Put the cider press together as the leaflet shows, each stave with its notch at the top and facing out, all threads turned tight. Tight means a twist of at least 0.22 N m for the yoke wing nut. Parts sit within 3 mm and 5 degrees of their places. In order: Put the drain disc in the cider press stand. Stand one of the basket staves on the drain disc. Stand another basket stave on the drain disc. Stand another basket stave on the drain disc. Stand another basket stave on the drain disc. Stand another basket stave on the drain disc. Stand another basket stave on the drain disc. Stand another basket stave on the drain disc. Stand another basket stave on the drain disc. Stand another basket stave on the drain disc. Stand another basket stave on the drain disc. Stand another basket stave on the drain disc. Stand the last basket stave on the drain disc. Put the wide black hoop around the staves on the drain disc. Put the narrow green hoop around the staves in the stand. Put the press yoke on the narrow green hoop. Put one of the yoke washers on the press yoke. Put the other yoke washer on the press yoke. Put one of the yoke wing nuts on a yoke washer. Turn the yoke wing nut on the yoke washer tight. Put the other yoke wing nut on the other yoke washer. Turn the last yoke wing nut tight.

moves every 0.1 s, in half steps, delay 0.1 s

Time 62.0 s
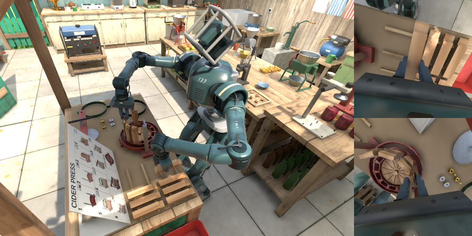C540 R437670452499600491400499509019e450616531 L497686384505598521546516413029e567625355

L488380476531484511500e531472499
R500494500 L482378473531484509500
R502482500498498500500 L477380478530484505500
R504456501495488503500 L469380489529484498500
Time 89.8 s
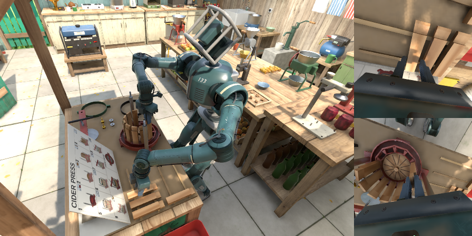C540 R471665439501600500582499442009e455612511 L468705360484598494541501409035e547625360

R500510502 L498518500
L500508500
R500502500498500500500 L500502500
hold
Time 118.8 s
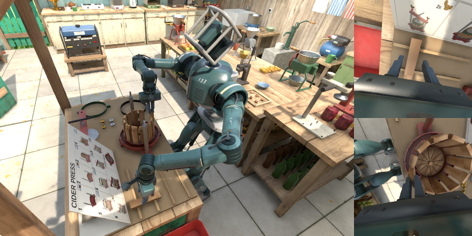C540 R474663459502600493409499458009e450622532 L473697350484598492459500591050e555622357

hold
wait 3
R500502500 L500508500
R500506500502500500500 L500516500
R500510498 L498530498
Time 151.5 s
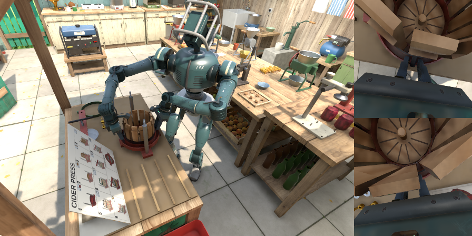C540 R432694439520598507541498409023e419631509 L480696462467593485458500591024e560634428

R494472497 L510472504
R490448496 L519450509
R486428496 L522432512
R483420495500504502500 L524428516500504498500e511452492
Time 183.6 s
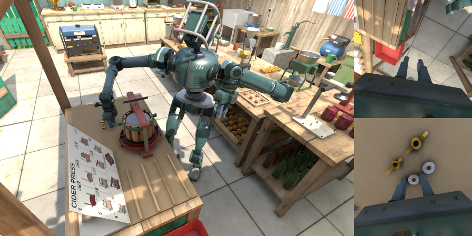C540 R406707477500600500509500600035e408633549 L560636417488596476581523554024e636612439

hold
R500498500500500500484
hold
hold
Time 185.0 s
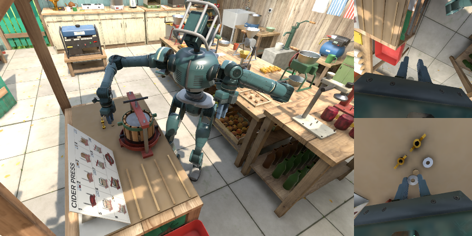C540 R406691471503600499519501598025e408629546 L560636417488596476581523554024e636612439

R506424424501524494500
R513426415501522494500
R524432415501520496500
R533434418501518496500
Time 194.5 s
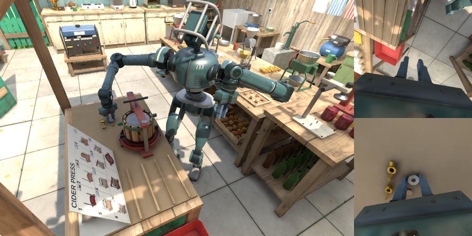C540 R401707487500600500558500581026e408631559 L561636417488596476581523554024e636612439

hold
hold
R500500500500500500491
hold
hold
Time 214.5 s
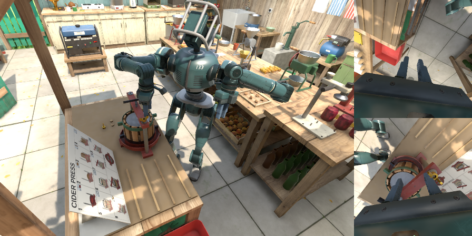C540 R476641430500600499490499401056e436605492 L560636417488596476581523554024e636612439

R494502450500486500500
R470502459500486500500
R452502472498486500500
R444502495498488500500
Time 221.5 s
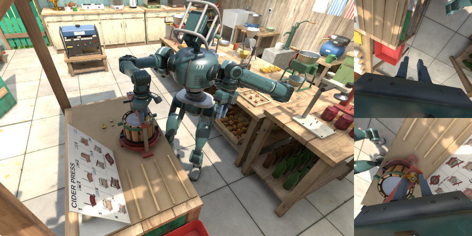C540 R470643419500600499464499407030e442606487 L561636417488596476581523554024e636612439

R500500502500540500500
R500500502500540500500
R500500502500538500500
R498500502500538500500
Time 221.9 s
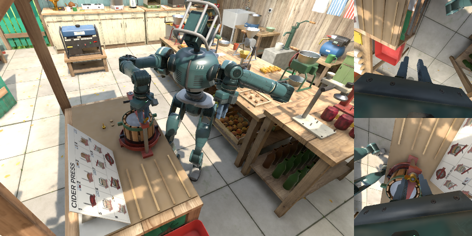C540 R470643419500600499441499419030e442606487 L561636417488596476581523554024e636612439

R498500502502534500500
R500500502502526500500e501494504
R500500500500494500500
R500500500498484500500
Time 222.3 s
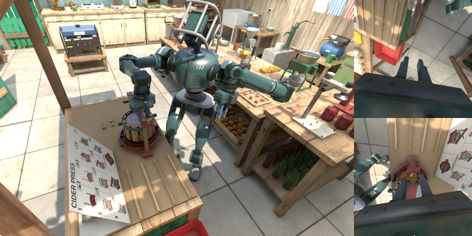C540 R470643419500600499427499432031e442605487 L561636417488596476581523554024e636612439

hold
hold
hold
R500500500500500500510
hold
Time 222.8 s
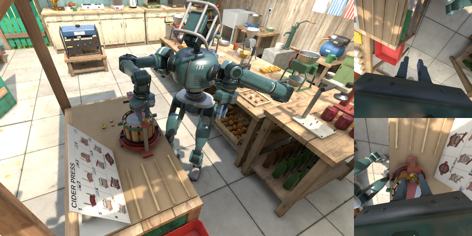C540 R470643419500600498431499427030e442605487 L560636417488596476581523554024e636612439

hold
hold
hold
R500496500
R500490500
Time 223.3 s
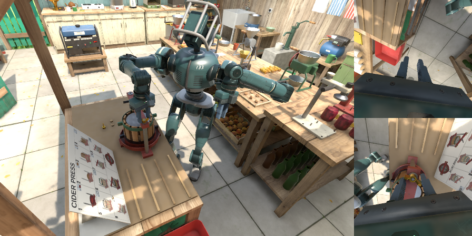C540 R470643419500600498431499427040e442605487 L560636417488596476581523554024e636612439

R498474502500502498500
R487466504501508496522
R464472509501520492500
R437490514502530488500
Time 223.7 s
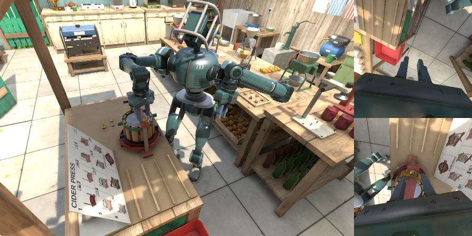C540 R468638420502600498428501430048e441603489 L561636417488596476581523554024e636612439

R413516523502540486500
R400538531502546484500
R397550538504548486500
R400554543506548491500
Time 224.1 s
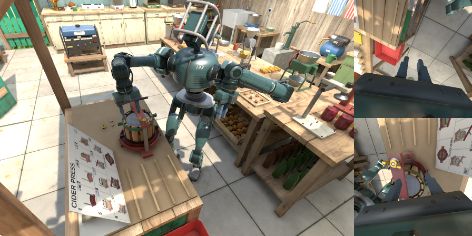C540 R447643426514599498409512459062e428608499 L560636417488596476581523554024e636612439

R404556546507548493500
R405558550509548495500
R406560554511550498500
R412562559511552498500
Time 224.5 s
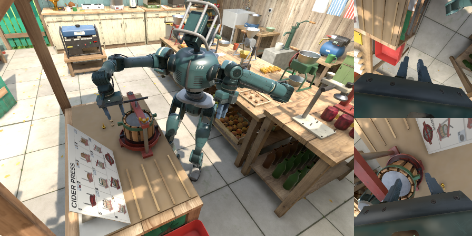C540 R426656437517599498402517495062e418615511 L560636417488596476581523554024e636612439

R415562564510556502500
R418564568510558504500
R424566573509560506500
R429568576509560507500
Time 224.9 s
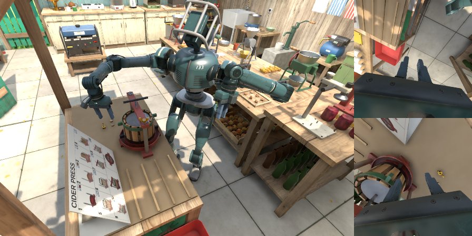C540 R409670451515599498409515538062e411621526 L560636417488596476581523554024e636612439

R438570575509562509500
R448572571508562511500
R462572561506560511500
R474570549504558513500
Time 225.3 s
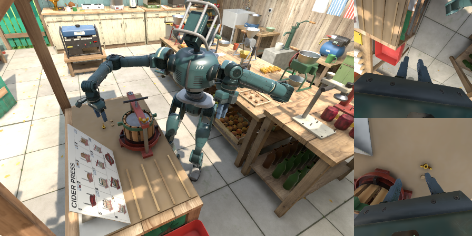C540 R397685466507600499435506576062e408626540 L560636417488596476581523554024e636612439

R483560534504548511500
R491546519503536509500
R497528508501520506500
R499512504500508502500
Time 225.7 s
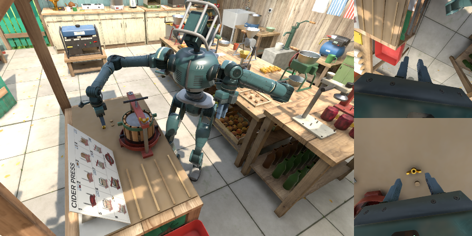C540 R395695471501600500457501590062e408628543 L561636417488596476581523554024e636612439

hold
R500498500500500500500
hold
R500500498
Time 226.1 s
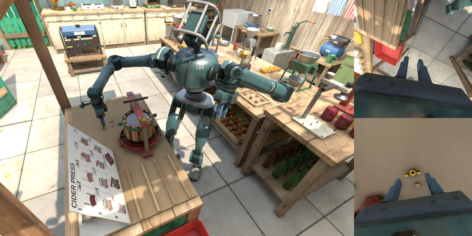C540 R395696471500600500459500591062e408629544 L560636417488596476581523554024e636612439

hold
hold
R500508500
R500516500
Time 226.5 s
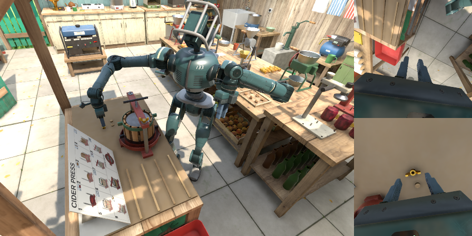C540 R395697471500600500459500591062e408629543 L561636417488596476581523554024e636612439

R500530500
R500540500
R500540500
R500532500
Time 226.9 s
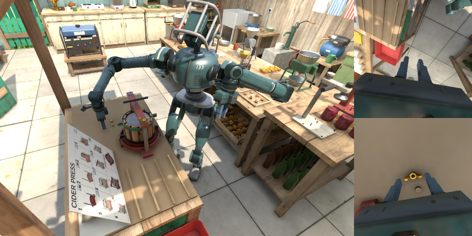C540 R395705471501600500459500591062e408631542 L560636417488596476581523554024e636612439

R500518500
R500508502
hold
hold
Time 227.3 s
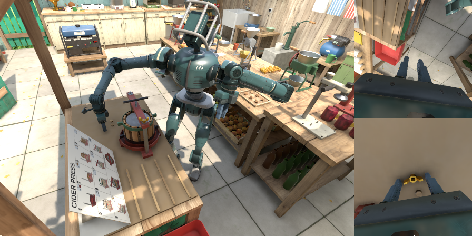C540 R395706471500600500459500591062e408632542 L560636417488596476581523554024e636612439

R500500500500500500474
hold
hold
hold
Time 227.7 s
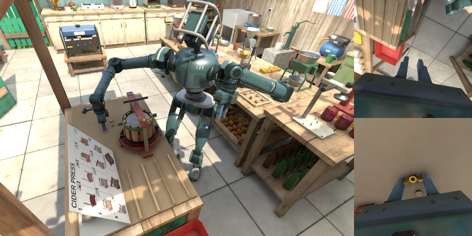C540 R395706471500600500459500591045e408632542 L561636417488596476581523554024e636612439

hold
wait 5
R500492500
R498482498500498500500
R498466498500492502500e498480502
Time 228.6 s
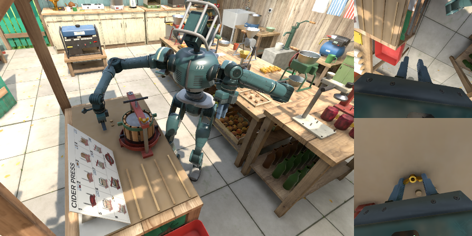C540 R394704471500600500458500591045e408632542 L560636417488596476581523554024e636612439

R497458493497480506500
R495456483494458509500
R494460475496436514500
R497458465497422518500
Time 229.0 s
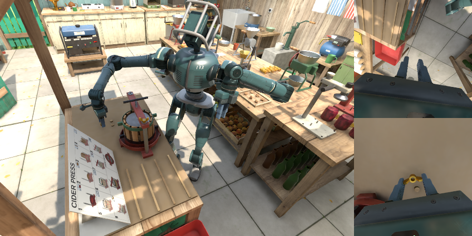C540 R393695467493600495428498570045e408628543 L560636417488596476581523554024e636612439

R502452462499414522500
R511444467501412520500
R520440475505412521500
R531432485507412519500
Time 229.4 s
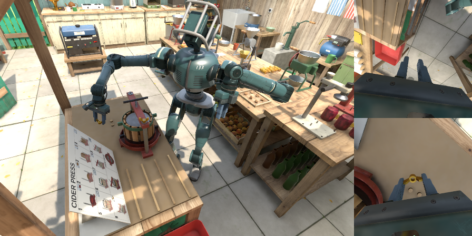C540 R396684461483598489403485520045e408625541 L560636417488596476581523554024e636612439

R539428494511412520500
R548424504513410518500e500468512
R555422511518410515500
R560422518520410513500
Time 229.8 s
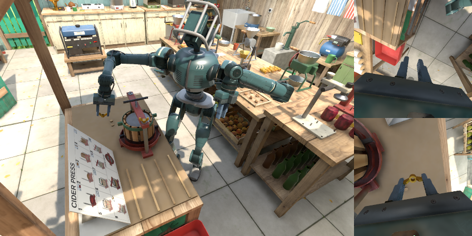C540 R407666462478596485419473448045e408619544 L561636417488596476581523554024e636612439

R565422524521410509500
R568424533521414505500
R573426538524418502500
R573432540523422497500
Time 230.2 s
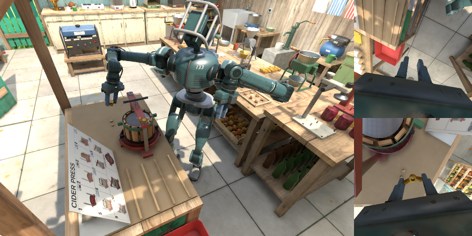C540 R422650469482598487468482407045e408614545 L560636417488596476581523554024e636612439

R571436539521428493500
R564448541520436489500e505476497
R559458538518444487500
R552472532514454486500
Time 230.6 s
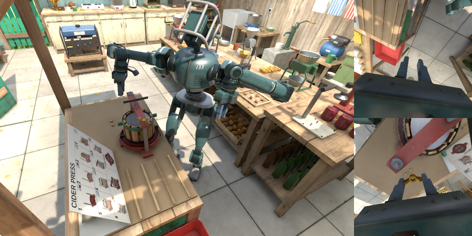C540 R436639478494600494513495401045e409609545 L561636417488596476581523554024e636612439

R539486524512464488500
R524496516508476489500
R513502508505486493500
hold
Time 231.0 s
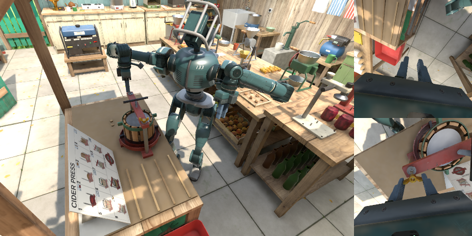C540 R440639481500600499528499404045e409609545 L560636417488596476581523554024e636612439

hold
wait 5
R502502500
R504504503500502500500
R506508503500504500500
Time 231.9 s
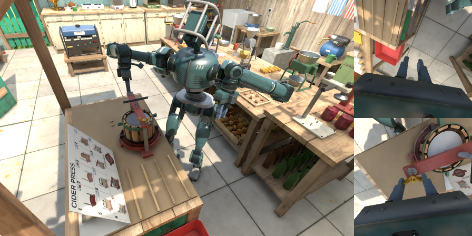C540 R441639481500600499528499404045e409609545 L560636417488596476581523554024e636612439

R506510503
R506510501500502500500
R502510500
R500508500
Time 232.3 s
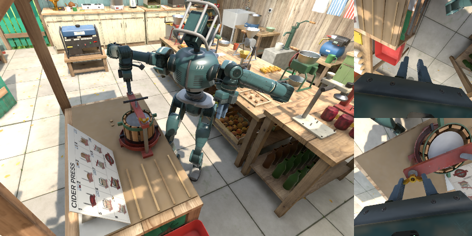C540 R442641481500600499526499403045e409610545 L561636417488596476581523554024e636612439

hold
R500502500
hold
hold
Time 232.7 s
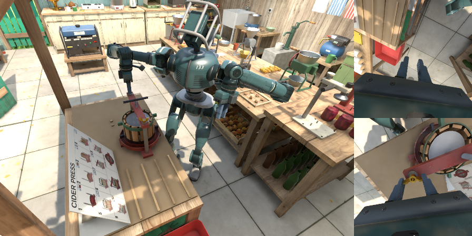C540 R442642481500600499526499403045e409610545 L560636417488596476581523554024e636612439

hold
R500502500
R500504500
R500506500
R500506500500506500500
R500504500500524500500
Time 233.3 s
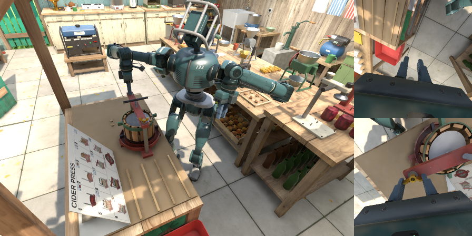C540 R442643481500600499524499403045e409610545 L561636417488596476581523554024e636612439

R500502500498546500500
R500502498498576500500e501492504
R498502498498598500500
R498502498498610502500
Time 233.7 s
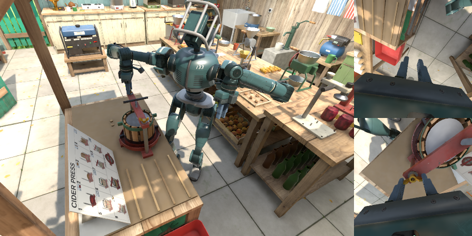C540 R442643482500600499474499403045e409609546 L561636417488596476581523554024e636612439

R499502496498614502500
R499502496498616502500e501490504
R499502494498616502500
R499502494498616502500
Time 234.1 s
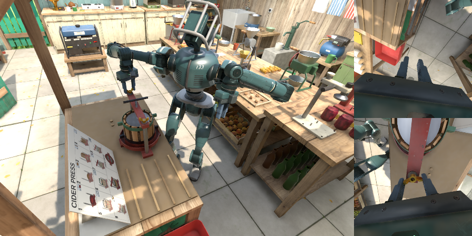C540 R442643482500600500411500455045e409608546 L561636417488596476581523554024e636612439

R499502494498608502500
R497502491498592502500e502490500
R497504491498568502511
R497502491498540502500
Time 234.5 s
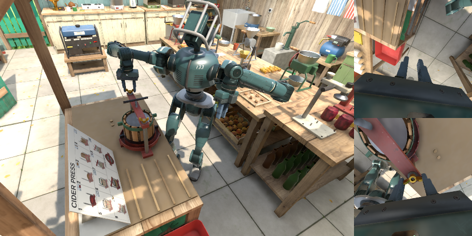C540 R442643482500600499402500519046e409607546 L561636417488596476581523554024e636612439

R497502493500516502500
hold
R500500502
hold
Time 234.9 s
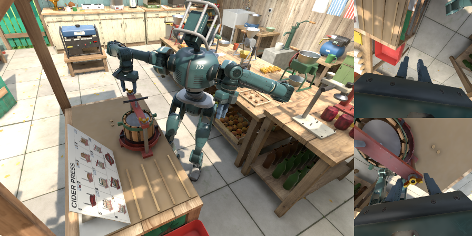C540 R442643481499600499403500526056e409606546 L561636417488596476581523554024e636612439

hold
hold
R506496511
R515494523500498500500
R530492529500496500500
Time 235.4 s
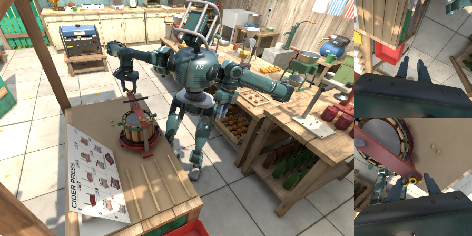C540 R443643482499600499403499525056e409607547 L560636417488596476581523554024e636612439

R547494526500494500500
R556496505500492500500
R553498482500488498500
R538500463502486498500
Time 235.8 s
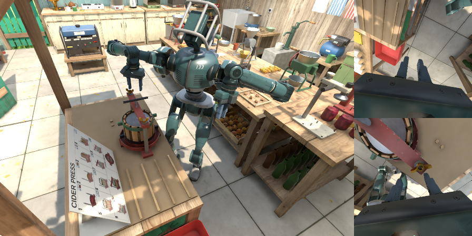C540 R452642485499600499402499520056e410604543 L561636417488596476581523554024e636612439

R517502456500486500500e511484455
R490502458500488500500e508488473
R469500463500488500500e502500488
R456500483500486500500
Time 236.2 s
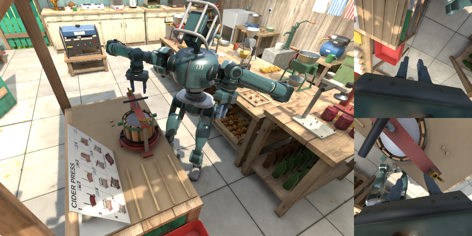C540 R454642477499600500401499511056e412602536 L561636417488596476581523554024e636612439

R450502506498486500500
R457500530498488500500
R470500546500488500500
R496500554500486502500
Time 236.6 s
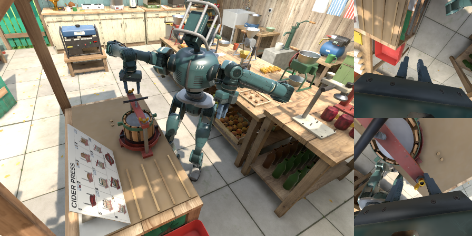C540 R445642479500600499400500501055e410606544 L561636417488596476581523554024e636612439

R518500551500486502500
R539500533502488500500
R551500512502488498500
R549500487500486500500
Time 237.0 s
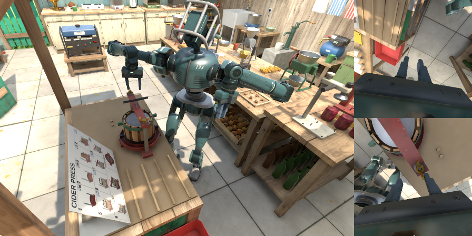C540 R451642488499600499400499490056e410606547 L560636417488596476581523554024e636612439

R536500467500486500500
R513502455500488500500
R489502454500488498500e507490471
R465500466500486498500e501500494
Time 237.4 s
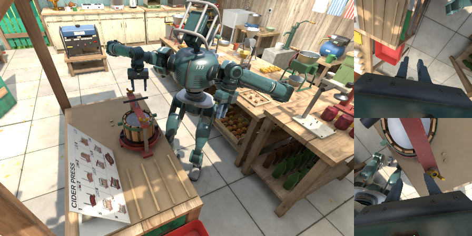C540 R455643480499600500402499481056e411604538 L561636417488596476581523554024e636612439

R452500484500486500500
R450500510498488500500
R455500529498486500500
R474500547500486502500
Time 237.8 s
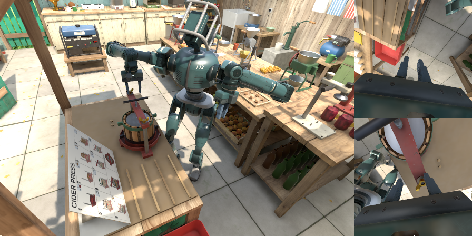C540 R446642480500600499404500472056e410607544 L561636417488596476581523554024e636612439

R498502554502488502500
R523500548500488500500
R541500533500486500500
R549500508500486500500
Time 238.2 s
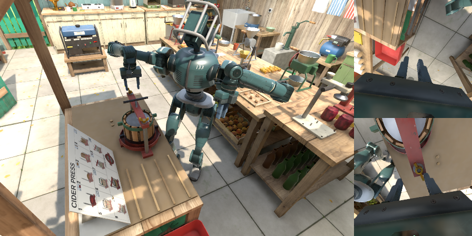C540 R448643490499600499408499461056e409609551 L560636417488596476581523554024e636612439

R547500483502488500500
R530500464502488498500
R509502453500486498500e507484459
R483502457498486500500
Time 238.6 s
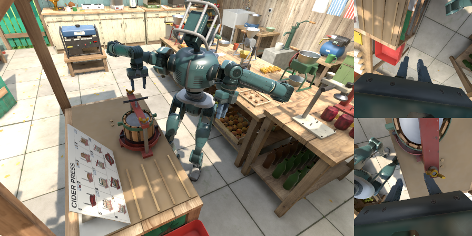C540 R455643486500600500411499454056e410605542 L561636417488596476581523554024e636612439

R463500468498486500500
R449500488500488500500
R446500510500488500500
R458500534500486502500
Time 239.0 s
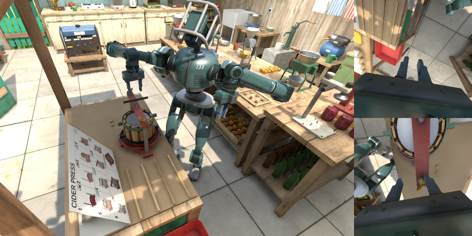C540 R447643481500600499416500445055e409607544 L561636417488596476581523554024e636612439

R476500551500486502500
R502500553500488500500
R525502544500488500500
R541502525500488500500
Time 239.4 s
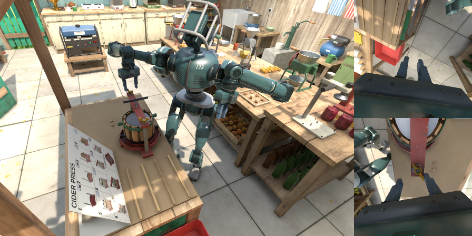C540 R444643490500600499422499437056e409610553 L560636417488596476581523554024e636612439

R548500505502486500500
R542500480502486500500
R528500462500486500500
R505500452500488498500e504486462
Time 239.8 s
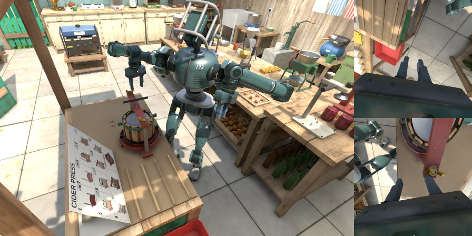C540 R452643490499600499429499430056e409608546 L560636417488596476581523554024e636612439

R481500454500488498500
R460500471500488500500
R449502488498490500500
R453502505
